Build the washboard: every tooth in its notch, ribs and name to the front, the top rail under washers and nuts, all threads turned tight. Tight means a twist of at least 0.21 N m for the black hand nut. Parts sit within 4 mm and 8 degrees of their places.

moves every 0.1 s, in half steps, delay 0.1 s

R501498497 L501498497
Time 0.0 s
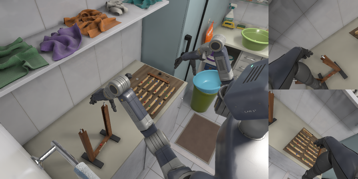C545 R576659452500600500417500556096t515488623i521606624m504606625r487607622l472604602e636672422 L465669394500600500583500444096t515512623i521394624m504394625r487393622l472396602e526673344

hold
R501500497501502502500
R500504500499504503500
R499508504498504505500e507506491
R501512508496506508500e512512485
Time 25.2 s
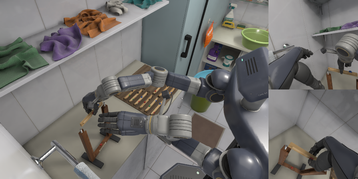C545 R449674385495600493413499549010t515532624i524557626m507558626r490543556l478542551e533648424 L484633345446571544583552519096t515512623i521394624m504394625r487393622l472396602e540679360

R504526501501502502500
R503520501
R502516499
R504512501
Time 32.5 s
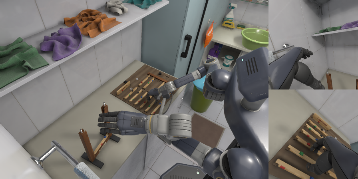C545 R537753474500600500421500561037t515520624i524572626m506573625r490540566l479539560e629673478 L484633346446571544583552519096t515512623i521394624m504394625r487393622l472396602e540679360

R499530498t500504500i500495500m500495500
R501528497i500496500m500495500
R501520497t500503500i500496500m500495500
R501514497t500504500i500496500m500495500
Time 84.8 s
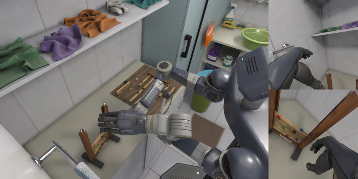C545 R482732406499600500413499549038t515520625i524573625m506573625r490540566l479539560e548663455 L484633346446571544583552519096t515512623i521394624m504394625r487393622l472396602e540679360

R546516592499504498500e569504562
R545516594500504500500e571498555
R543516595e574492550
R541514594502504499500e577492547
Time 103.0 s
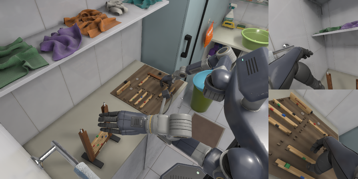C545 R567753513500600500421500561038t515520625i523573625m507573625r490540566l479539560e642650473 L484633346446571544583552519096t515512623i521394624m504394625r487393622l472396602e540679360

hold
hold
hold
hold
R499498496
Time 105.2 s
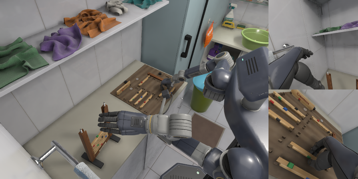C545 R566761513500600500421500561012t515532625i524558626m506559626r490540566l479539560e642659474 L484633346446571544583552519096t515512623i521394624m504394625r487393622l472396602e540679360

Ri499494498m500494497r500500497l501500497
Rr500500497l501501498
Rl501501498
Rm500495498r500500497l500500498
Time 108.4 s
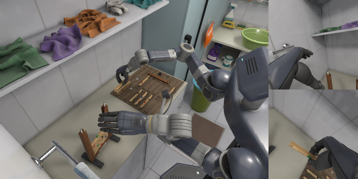C545 R482682450497600493413500550010t515534624i523559625m507559625r489543556l478542551e577646476 L484633346446571544583552519096t515512623i521394624m504394625r487393622l472396602e540679360

R460446414499496503500
R458454409
R457464405e431474440
R454476404e432474431
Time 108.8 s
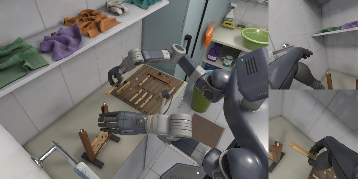C545 R474672434496600492412500548010t515534624i523559625m507559625r489543556l478542551e561642466 L484633346446571544583552519096t515512623i521394624m504394625r487393622l472396602e540679360

R452486403e431482423
R452494403e437492421
R450498403e441496415
R450500403e447498409
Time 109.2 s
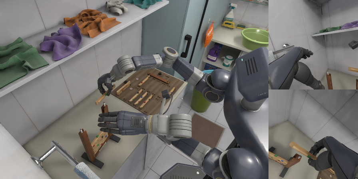C545 R464667413496600492412500548010t515534624i523559625m507559625r489543556l478542551e547637450 L484633346446571544583552519096t515512623i521394624m504394625r487393622l472396602e540679360

R453500406e455500406
R458506413e461504406
R471520438
R483528464
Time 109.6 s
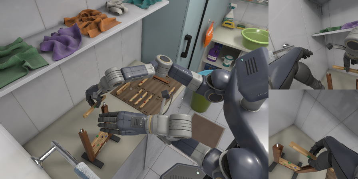C545 R452668393496600492412500548010t515534624i523559625m507559625r489543556l478542551e537637430 L484633345446571544583552519096t515512623i521394624m504394625r487393622l472396602e540679360

R493520488
hold
hold
hold
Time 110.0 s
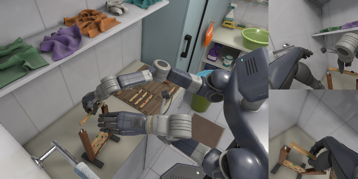C545 R448673386496600493412500548010t515534624i523559625m507559625r489543556l478542551e535639425 L484633345446571544583552519096t515512623i521394624m504394625r487393622l472396602e540679360

hold
hold
hold
R504498501
hold
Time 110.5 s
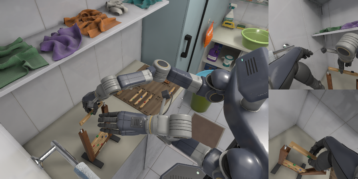C545 R449673386496600493412500548010t515534624i523559625m507559625r489543556l478542551e535639425 L484633345446571544583552519096t515512623i521394624m504394625r487393622l472396602e540679360

hold
hold
R504512499
R504526501499500498500
R504532501
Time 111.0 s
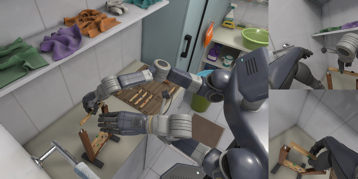C545 R449674386496600492412500548010t515534624i523559625m507559625r489543556l478542551e535640426 L484633345446571544583552519096t515512623i521394624m504394625r487393622l472396602e540679360

R504528499
R504522499
R502516499
R503510501
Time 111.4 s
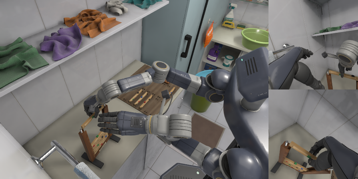C545 R449680386497600492412501548010t515534624i523559625m507559625r489543556l478542551e534643427 L484633345446571544583552519096t515512623i521394624m504394625r487393622l472396602e540679360

R505508502t502512497
hold
hold
hold
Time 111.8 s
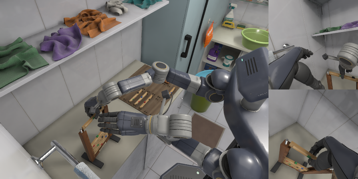C545 R449682386497600492412501548010t515534624i523559625m507559625r489543556l478542551e534645428 L484633345446571544583552519096t515512623i521394624m504394625r487393622l472396602e540679360

R502502499501498497500
R502506499503498497500
R503508497507500495500
R503510497509500495500
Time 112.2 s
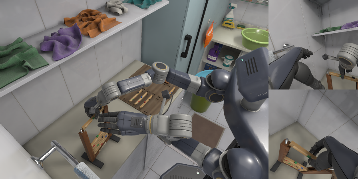C545 R449683386498600493412502548010t516534625i523559625m507559625r489543556l478542551e534645427 L484633345446571544583552519096t515512623i521394624m504394625r487393622l472396602e540679360

R501518497508500497500
R501530497506500498500e495508487
R501554497e496518495
R502576499
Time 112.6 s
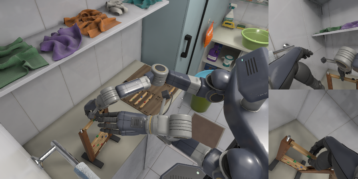C545 R449688386501600499412502548010t516534625i523559625m507559625r489543556l478542551e533646424 L484633345446571544583552519096t515512623i521394624m504394625r487393622l472396602e540679360

R503596501
R504604499
R504602499e497548497
R502592499
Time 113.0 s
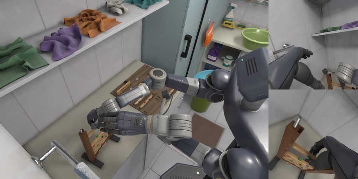C545 R449708386501600499412502548010t516534625i523559625m507559625r489543556l478542551e533656426 L484633345446571544583552519096t515512623i521394624m504394625r487393622l472396602e540679360

R502566499
R504542499
R504518499
R502504499
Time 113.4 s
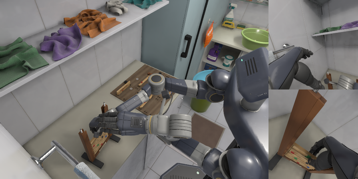C545 R449723386501600499412502548010t516534625i523559625m507559625r489543556l478542551e533663425 L484633345446571544583552519096t515512623i521394624m504394625r487393622l472396602e540679360

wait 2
R503500501t500509497i500496499m499496499
R503498501t500503499i500499500m500499500
Rt500499500i500501500m500501500
R502492499t500498500i499502500m500502500
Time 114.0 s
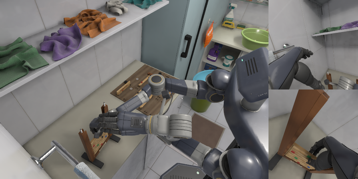C545 R449724386501600499412502548011t515533625i524559625m506559626r489543556l478542551e533663425 L484633345446571544583552519096t515512623i521394624m504394625r487393622l472396602e540679360

R504472499t500497500i500503500m500503500
R508454497t500496500i500504500m500504500
R523458492t500489500i500512500m500511500r500498504l501498503
R541474485t500490500m500511500r500499503l500499503e501482515
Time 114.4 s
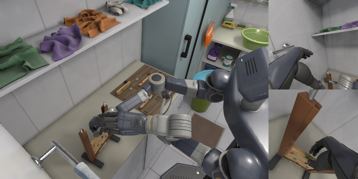C545 R449719386501600499412502548017t515530625i523562625m507562626r489543556l478542551e533661426 L484633345446571544583552519096t515512623i521394624m504394625r487393622l472396602e540679360

R562486477i500508500r500498507l501498505e507482525
R579494477r500499504
R581504500l500500502
R573516531501502497500r500500502l500500502
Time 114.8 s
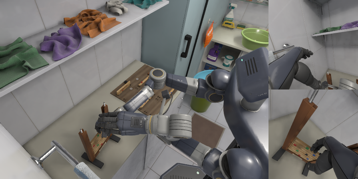C545 R462715382501600499412501548038t515521625i523573626m507573626r490541562l478540556e534658432 L484633345446571544583552519096t515512623i521394624m504394625r487393622l472396602e540679360

R561524561
R553530581500502500500r500500502e541512577
R550532590500504500500r500500502l501500501e551510581
R550530590l501500501e556506577
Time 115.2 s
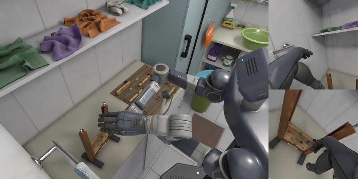C545 R475720393501600499413501549038t515520625i523573626m507573626r490541564l478540558e541660447 L484633345446571544583552519096t515512623i521394624m504394625r487393622l472396602e540679360

R547528589500502500500e560508572
R546528590500504500500r500499501l500500501e565512566
R543526593e569506562
R539524594500502500500e571502555
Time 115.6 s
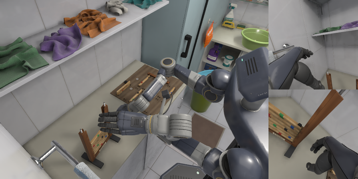C545 R486727414501600499414501551038t515520625i523573626m507573626r490541565l479539559e555662463 L484633346446571544583552519096t515512623i521394624m504394625r487393622l472396602e540679360

R535518596502502499500
R532516599502504499500
R530518600e573502535
R529518598500504500500e573498531
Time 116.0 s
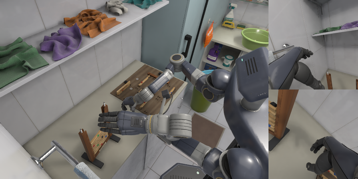C545 R493732436501600499415501553038t515520625i523573626m507573626r490540566l478539559e572663475 L484633346446571544583552519096t515512623i521394624m504394625r487393622l472396602e540679360

R529516598e571498525
R531516597500502500500e567494520
R532516599500502500500e561496514
R530514600501504502500e555498510
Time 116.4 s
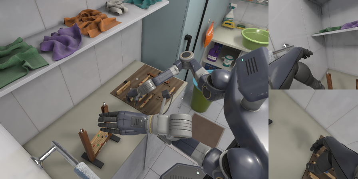C545 R500736458501600499416501554038t515520625i523573626m507573626r490540566l478539559e588662481 L484633346446571544583552519096t515512623i521394624m504394625r487393622l472396602e540679360

R529516598e551502507
R529516598503504501500e546502504
R531516597e535500502
R531516597500502500500e530498502
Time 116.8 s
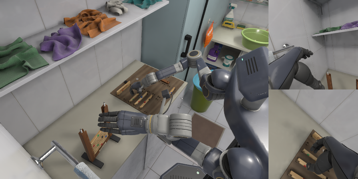C545 R506740480500600500418500557038t515520625i523573626m507573626r490540566l478539559e601661483 L484633346446571544583552519096t515512623i521394624m504394625r487393622l472396602e540679360

R530514600500504500500e522502501
R529514598e519506499
R529516598501502502500e513510500
R529516598501502502500e504516499
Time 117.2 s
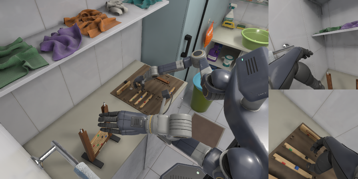C545 R512744503501600499419501558038t515520625i523573626m507573626r490540566l478539559e607662483 L484633346446571544583552519096t515512623i521394624m504394625r487393622l472396602e540679360

R530514600502504499500
R531516597
R530518593502502499500
R527516590503502501500
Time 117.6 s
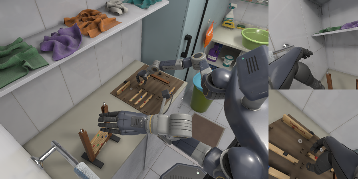C545 R518747522500600499420501560038t515520625i523573626m507573626r490540566l478539559e607667482 L484633346446571544583552519096t515512623i521394624m504394625r487393622l472396602e541679360

R521520569
R516522543
R509514520
hold
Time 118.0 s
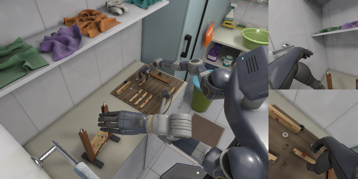C545 R523753541500600500421500561038t515520625i523573626m507573626r490540566l478539559e603677480 L484633346446571544583552519096t515512623i521394624m504394625r487393622l472396602e540679360

R501496497500502500500
hold
hold
hold
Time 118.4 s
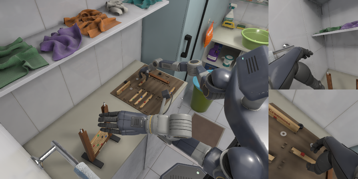C545 R523753542500600500421500562038t515520625i523573626m507573626r490540566l478539559e602677480 L484633346446571544583552519096t515512623i521394624m504394625r487393622l472396602e540679360

hold
hold
R502496495
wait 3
R499512498t500506500i500495500m500494500
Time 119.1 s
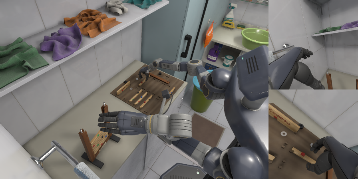C545 R523753541500600500421500561038t515520625i523573626m507573626r490540566l478539559e603677480 L484633346446571544583552519096t515512623i521394624m504394625r487393622l472396602e540679360

R499526498
R499530496t500506500i500494500m500494500
R501526497t500505500i500494500m500494500
R501520497t500505500i500494500m500494500
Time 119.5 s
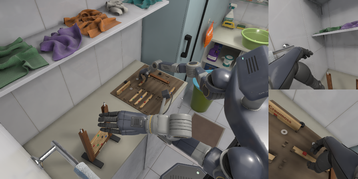C545 R523758541500600500421500562027t515526625i523568626m507568626r490540566l478539559e600680479 L484633346446571544583552519096t515512623i521394624m504394625r487393622l472396602e540679360

R501512496t500505500i500494500m500494500
R501504497t500505500i500494500m500494500
Rt500505500i500494500m500494500
Rt500505500i500494500m500494500
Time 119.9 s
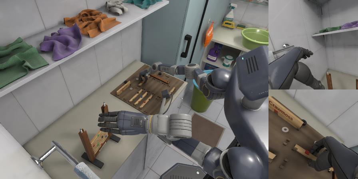C545 R523762541500600500421500562014t515531625i523561626m507560626r490540566l478539559e599683478 L484633346446571544583552519096t515512623i521394624m504394625r487393622l472396602e540679360

Rt500502499i500497499m500498499
Rt500507498m499497498r500500499
Rt500512496i499496498m499495497r500500497l501500498
Rt501514495i499495498m499494497
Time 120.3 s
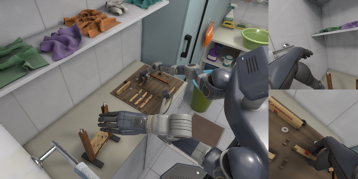C545 R523762542500600500421500562011t515532625i524558626m507558626r490540566l478539559e598683478 L484633346446571544583552519096t515512623i521394624m504394625r487393622l472396602e540679360

Rt501513496i499494498r500500497l501500497
Rr500500497
Rl501500498
Rr500500497l500500498
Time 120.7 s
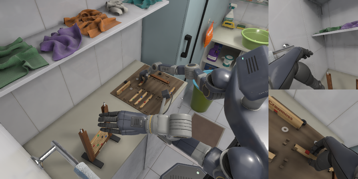C545 R523762542500600500421500562010t515533624i524558625m506558626r490540562l479540556e599683478 L484633346446571544583552519096t515512623i521394624m504394625r487393622l472396602e540679360

hold
Rr500501497l500500498
R501490496
R500470494r500501498l501501498
R497450486
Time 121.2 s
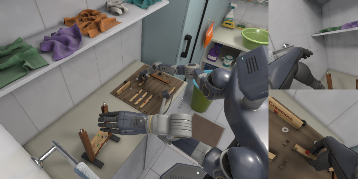C545 R523761541500600500421500562010t515533624i524558625m506558626r490540558l479540553e599682478 L484633346446571544583552519096t515512623i521394624m504394625r487393622l472396602e540679360

R488436466500498500500e525448516
R478428444500496500500r500501499l500501499
R471426427498496501500
R469430420
